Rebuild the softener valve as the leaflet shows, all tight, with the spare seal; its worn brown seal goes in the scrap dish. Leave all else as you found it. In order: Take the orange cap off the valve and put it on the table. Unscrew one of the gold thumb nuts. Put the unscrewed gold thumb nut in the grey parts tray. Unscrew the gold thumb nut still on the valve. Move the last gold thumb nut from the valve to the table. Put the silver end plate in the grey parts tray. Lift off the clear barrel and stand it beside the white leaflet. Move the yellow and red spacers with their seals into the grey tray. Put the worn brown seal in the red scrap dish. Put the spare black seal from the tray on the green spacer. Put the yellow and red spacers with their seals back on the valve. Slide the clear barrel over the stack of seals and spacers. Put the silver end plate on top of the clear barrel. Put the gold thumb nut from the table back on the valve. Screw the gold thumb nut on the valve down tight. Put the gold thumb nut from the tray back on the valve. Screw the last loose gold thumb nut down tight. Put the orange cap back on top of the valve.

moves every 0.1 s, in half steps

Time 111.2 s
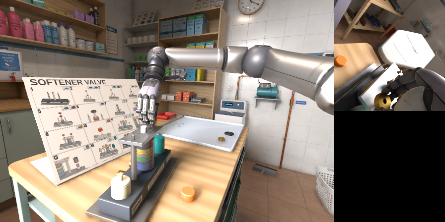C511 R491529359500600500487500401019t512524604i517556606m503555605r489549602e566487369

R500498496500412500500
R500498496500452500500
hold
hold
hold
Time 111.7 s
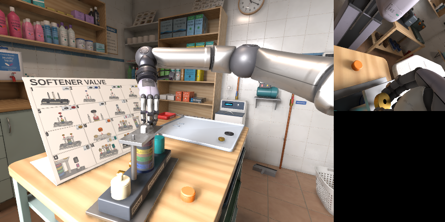C511 R491529359500600500517500401019t512524604i517556606m503554605r489549602e556487366

R500496498
R500486498
R502474500502504500500
R504454504500512500500
R507440509500522500500
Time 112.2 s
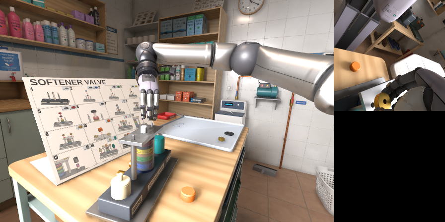C511 R491525360500600500514500401019t512524604i517556606m503554605r489549602e556486366

R510442519500540500500
R515456529500556500500
R519474538500572500500
R524488546500582500500e584510523
R524500550500588500500
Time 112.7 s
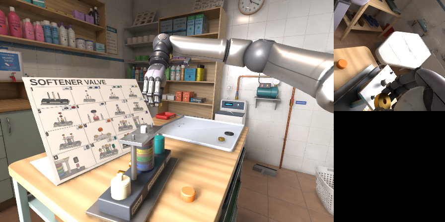C511 R495518367500600500469500405019t512524604i517556606m503554605r489549602e566484368

R524510550500590500500
R524530548500592500500
R524550548500592500500
R524572548500592502500
R524584550500590502500
